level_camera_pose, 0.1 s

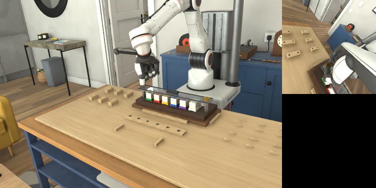R -15 413 1130, 0 100 -1, 13 1 99, 13, tips 25 42 155, 25 91 156, 9 62 105, -14 57 93, -30 56 84. Base. Camera 1358, -3 37 93, 100 7 0
R496603532500600499513501599013t500500500i500500500m500500500r500500500l500500500 B500500500

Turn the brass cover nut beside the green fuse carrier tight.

R496603533500600500465500594012t500499500i500499500l501499500
